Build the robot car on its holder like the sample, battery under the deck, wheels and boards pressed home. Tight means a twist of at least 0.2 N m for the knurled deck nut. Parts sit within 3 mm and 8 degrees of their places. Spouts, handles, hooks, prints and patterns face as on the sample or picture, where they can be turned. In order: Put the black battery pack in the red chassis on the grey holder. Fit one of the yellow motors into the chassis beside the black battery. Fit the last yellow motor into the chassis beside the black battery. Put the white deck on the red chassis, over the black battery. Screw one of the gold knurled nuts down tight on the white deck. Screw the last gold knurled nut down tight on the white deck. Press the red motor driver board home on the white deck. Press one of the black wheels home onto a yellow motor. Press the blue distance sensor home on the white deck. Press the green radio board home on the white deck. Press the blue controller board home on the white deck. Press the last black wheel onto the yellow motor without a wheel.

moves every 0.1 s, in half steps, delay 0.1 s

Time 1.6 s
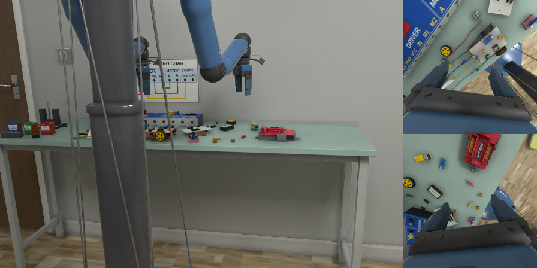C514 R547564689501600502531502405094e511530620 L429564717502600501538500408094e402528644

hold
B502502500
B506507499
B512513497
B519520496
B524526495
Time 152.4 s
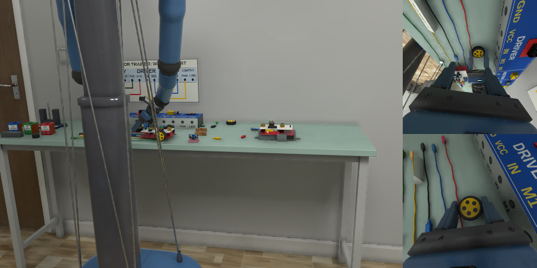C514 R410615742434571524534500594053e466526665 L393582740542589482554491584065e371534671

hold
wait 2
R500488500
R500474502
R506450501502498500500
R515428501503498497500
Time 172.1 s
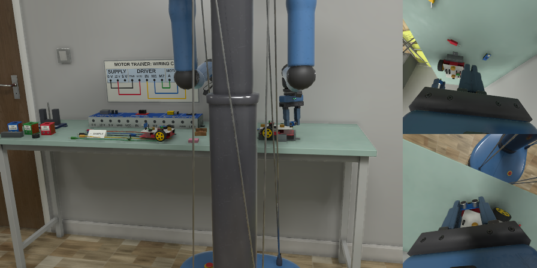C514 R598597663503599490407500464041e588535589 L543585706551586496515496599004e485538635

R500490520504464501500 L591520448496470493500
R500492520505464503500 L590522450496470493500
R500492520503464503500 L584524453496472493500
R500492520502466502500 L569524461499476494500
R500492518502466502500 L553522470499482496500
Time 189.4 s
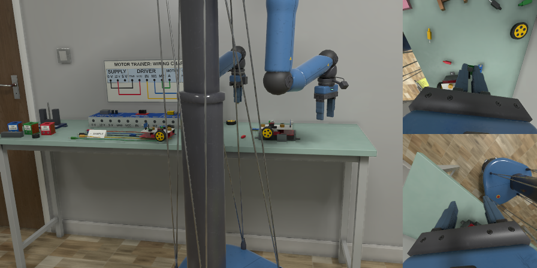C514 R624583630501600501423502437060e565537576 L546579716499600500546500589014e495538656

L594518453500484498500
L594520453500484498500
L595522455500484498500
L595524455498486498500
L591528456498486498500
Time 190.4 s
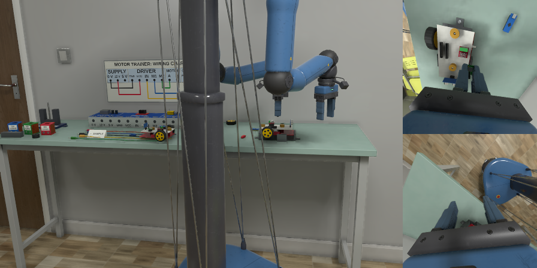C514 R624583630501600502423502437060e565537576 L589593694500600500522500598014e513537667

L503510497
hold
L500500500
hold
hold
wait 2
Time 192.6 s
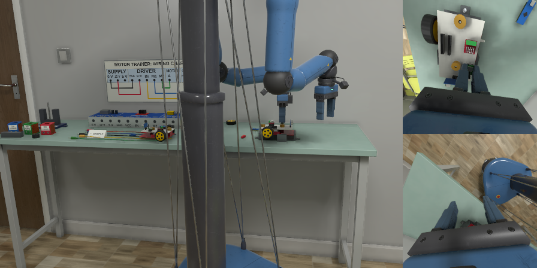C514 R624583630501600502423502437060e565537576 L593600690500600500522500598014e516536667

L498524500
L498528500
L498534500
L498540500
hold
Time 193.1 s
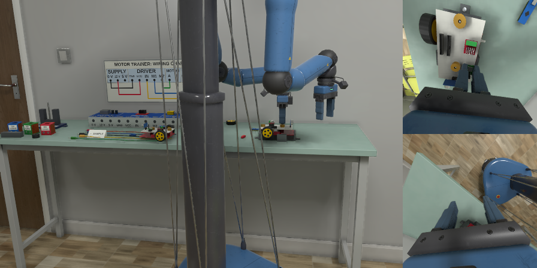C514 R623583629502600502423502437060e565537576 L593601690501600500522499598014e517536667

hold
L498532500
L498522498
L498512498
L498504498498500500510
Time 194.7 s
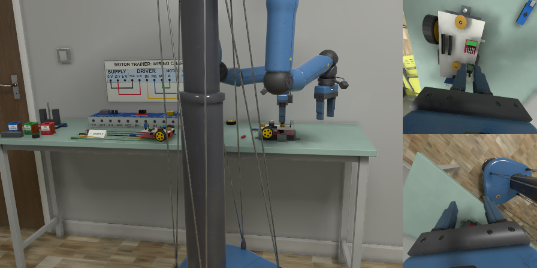C514 R624583630501600502423502437060e565537576 L593598690501600500522500598020e516536667

L510476527500502500500
L517490550500504500500
L518504574500504500500
L509514590500504500500
L487522591502506500500
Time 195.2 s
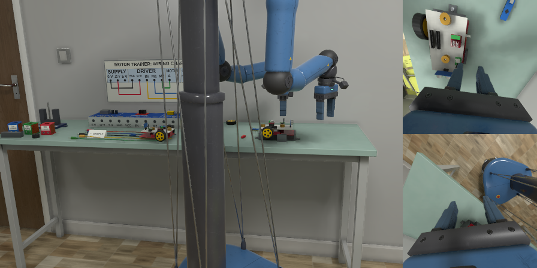C514 R624583630501600502423502437060e565537576 L596593701501600500524500597037e521535671

L462528582502508500500
L436532565502506502500
L418532546502506502500
L412532529500506500500
L414532518500504500500
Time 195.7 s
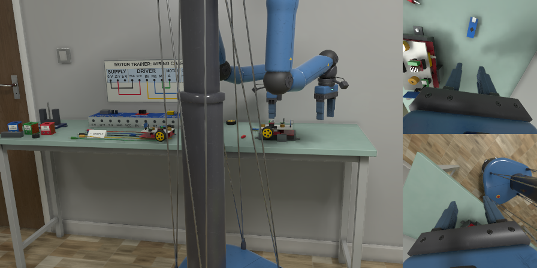C514 R624583630501600502423502437060e565537576 L584601721500600500529500596037e518535675

L426528510
L444524504502502500500
L465520501
L482516500
L494508499500500502500
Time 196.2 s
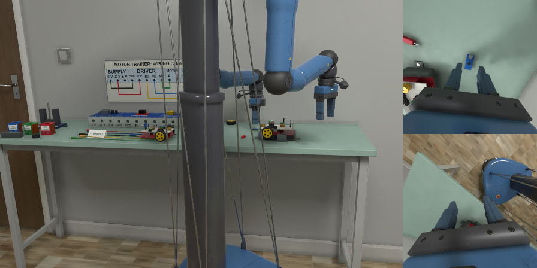C514 R624583630501600502423502437060e565537576 L566609724501600500532499595037e507537669

hold
hold
hold
hold
L500504498500504500500
L500510500500506500500
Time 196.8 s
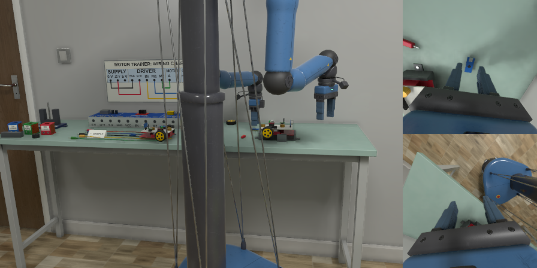C514 R624583630501600502423502437060e565537576 L565609724500600500532500595037e508537670

L500518500
L500524500500502500500
L500524498
L500516500
L500508500
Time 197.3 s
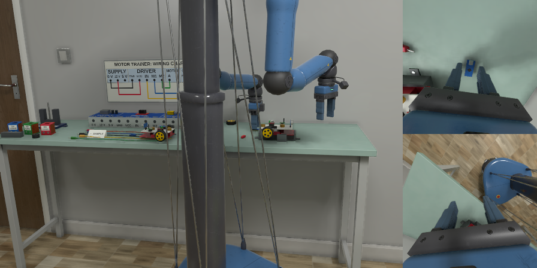C514 R624583630501600502423502437060e565537576 L565615724500600500535500594037e509537670

hold
hold
L500500500500500500463
hold
hold
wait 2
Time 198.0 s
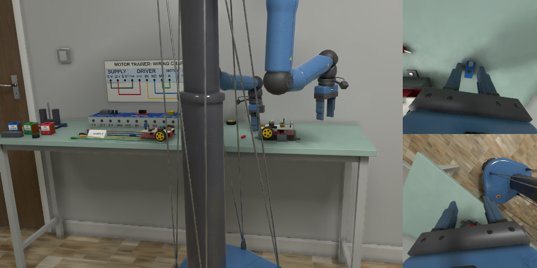C514 R624583630501600502423502437060e565537576 L565616724500600500535500594037e509537671

hold
hold
hold
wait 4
L500488498
L503474495
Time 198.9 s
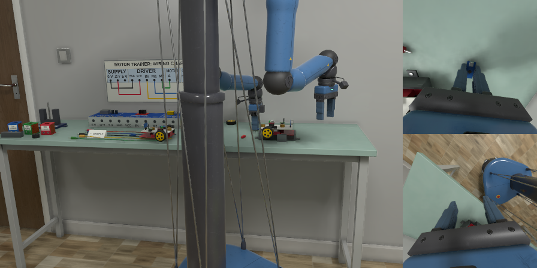C514 R624583630501600502423502437060e565537576 L565615724500600500535500594018e509537671

L516456480500498500500
L529442463500496500500
L536432447500494500500
L539430434498494500500
L537434423498494500500
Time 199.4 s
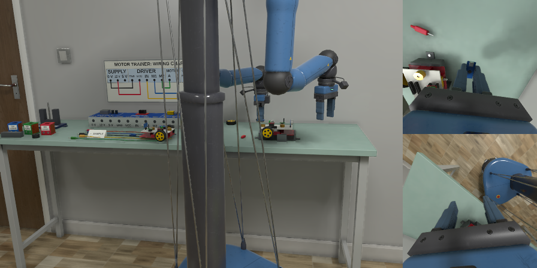C514 R624583630501600501423502437060e565537576 L572601714500600501532499595018e507537668

L533438415498492500500
L526448409498492500500
L518460404498492500500
L509482408498492500500
L503504418498494500500
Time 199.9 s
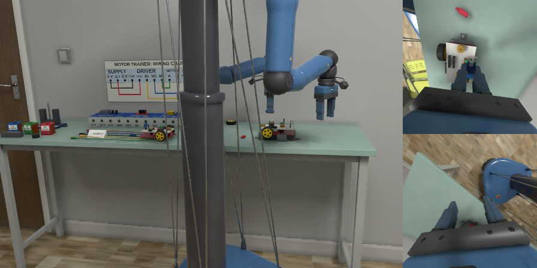C514 R624583630501600501423502437060e565537576 L579587690500600501525499597018e505538664

L500528441500496498500
L498542464
L501538484498498500500
L501528494
L500514498
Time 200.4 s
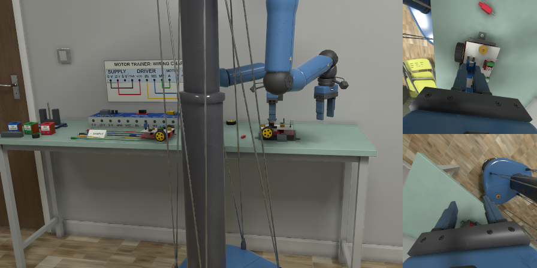C514 R624583630501600502423502437060e565537576 L579595679499600500522500598018e501538662

hold
hold
hold
hold
hold
hold
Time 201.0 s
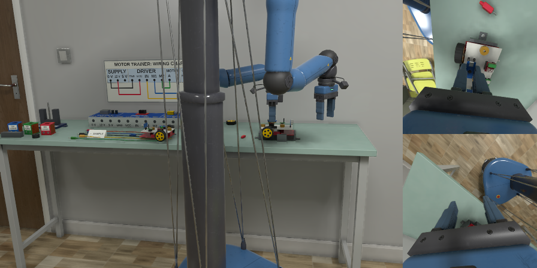C514 R624583630501600502423502437060e565537576 L579596678500600500522500598018e501538662

hold
L502508502
L504516501500500498500
L504516501
L500514500
L500514500
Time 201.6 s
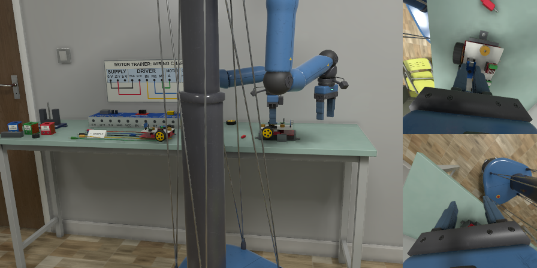C514 R624583630501600502423502437060e565537576 L579599679500600500522500598018e501538662

L500514500
L500516500
L500520500
L500524500
L500528500
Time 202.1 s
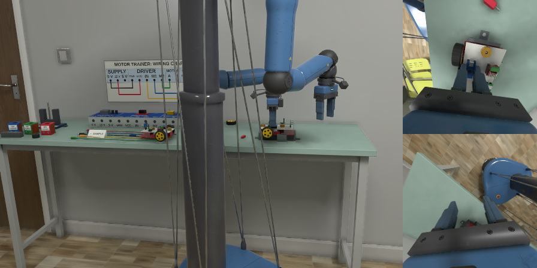C514 R623583630501600502423502437060e565537576 L579601679500600500522500598018e501538662

L500534500
L500538500
L500540500500500500500
hold
L505502503
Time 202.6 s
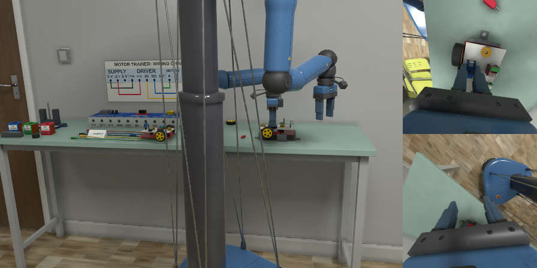C514 R623583629502600502423502437060e565537576 L580601679501600501522499598018e502538662

hold
R505500503
hold
hold
hold
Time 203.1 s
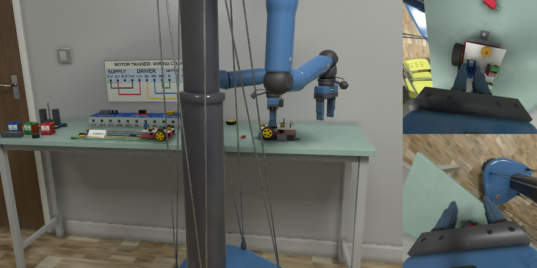C514 R624583630501600502423502437060e565538576 L580601679500600500522500598018e502538662

L504502501500500500510
L502502502500500498506
hold
hold
hold
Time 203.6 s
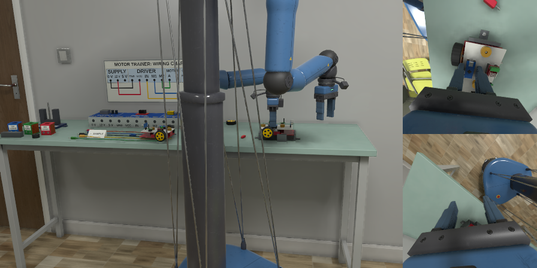C514 R624583630501600502423502437060e565537576 L580602679501600500522500598028e501538662

hold
hold
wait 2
L500490500
L498478502500500502500
L491478514501504506500
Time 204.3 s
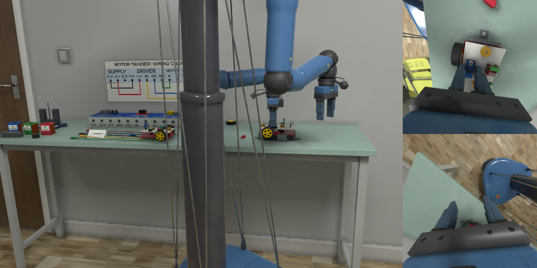C514 R624583630501600502423502437060e565537576 L580601679501600500522500598024e501538662

L482484532504510511540
L470490553506516517540
L462496571507520523540
L456500581510522527540
L455502585512524528531
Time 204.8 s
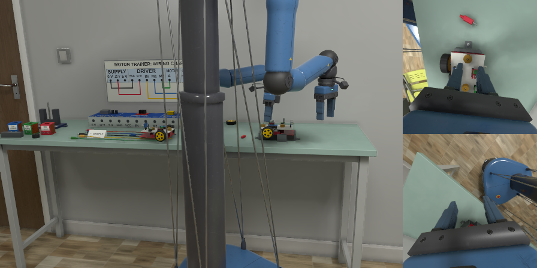C514 R624583630501600502423502437060e565537576 L574597690488599504533500595041e504538663

L455504587514526528500
L455504587514526526500
L455504587516526525500
L458506589518526525500
L458506589520526524500
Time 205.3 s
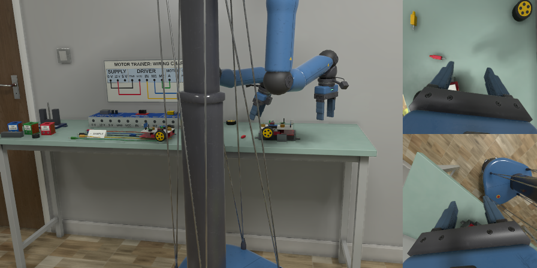C514 R624583630501600502423502437060e565537576 L562598714467592521554500584072e509537667

L458506589519526523500
L459508588521526522500
L460508590523526522500
L460510590523526520500
L461510588524526517500
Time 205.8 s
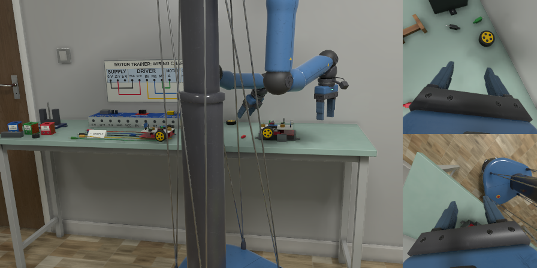C514 R624583630501600502423502437060e565537576 L550600738457578545572500569072e510537669

L463512586524526517500
L466514583524524515500
L472514571521520512500
L479514556518516508500
L487514535511512506500
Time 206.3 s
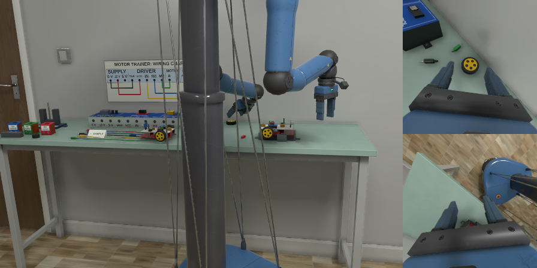C514 R624583630501600502423502437060e565537576 L541603761458560568585500552072e510537671

L494512518507508503500
L497506507
L498502502
hold
hold
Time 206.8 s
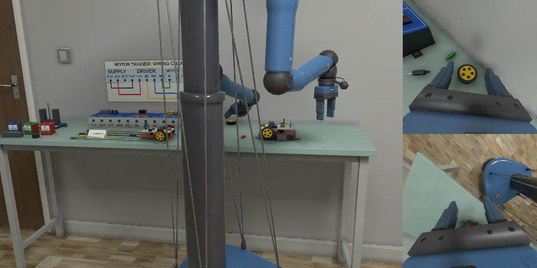C514 R624583630501600502423502437060e565537576 L539606766461555574588500547072e511537673

hold
L497510503500502500500
L493522506500502502500
L493528508
L494528509
L496526509
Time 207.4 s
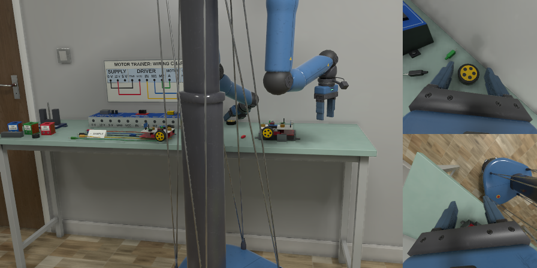C514 R624583630501600502423502437060e565537576 L538610767461554575589500546072e512536675

L497518507
L498510502
hold
hold
L500498500500500500460
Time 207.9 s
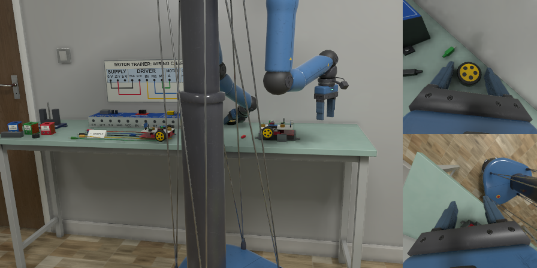C514 R624583630501600502423502437060e565537576 L537614769461554575589500546072e515535678

L500500500500500500460
L500500500500500500460
L500500500
hold
L500500500500500500460
L500500500500500500490
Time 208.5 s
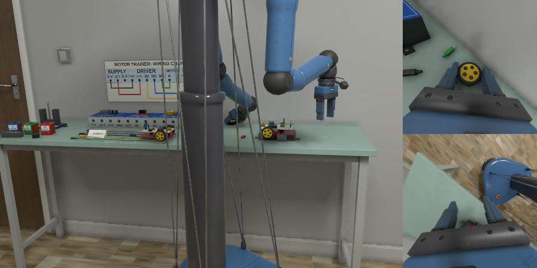C514 R624583630501600502423502437060e565537576 L537614768461554575589500546053e515535678

L500500500500500500490
L500500500500500500490
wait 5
L498500500
hold
hold
L500490498
L501480496498502498500
L509476486491506494500
L518478472484510491500
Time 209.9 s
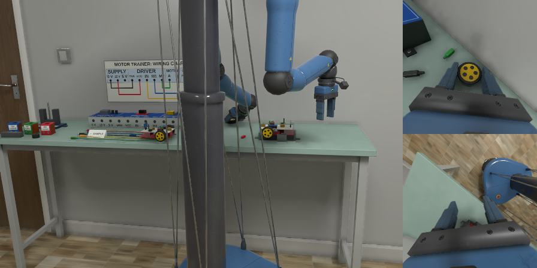C514 R624583630501600501423502437060e565537576 L537612768463556574589500545053e513536676

L527480462477514489500
L532482456471518488500
L533484452468518486500
L533488452468518486500
L533490452469518488500
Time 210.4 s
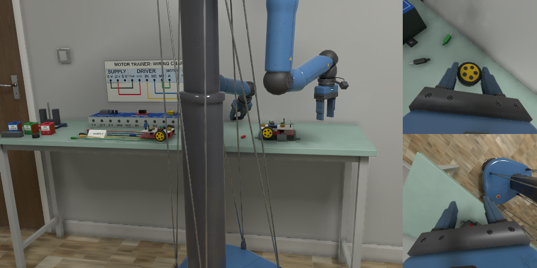C514 R624583630501600502423502437060e565537576 L545606756480576562595499531053e504538666

L532488450467518491500
L532488448467516491500
L532488450467516491500
L532490450466518493500
L530490449466516493500
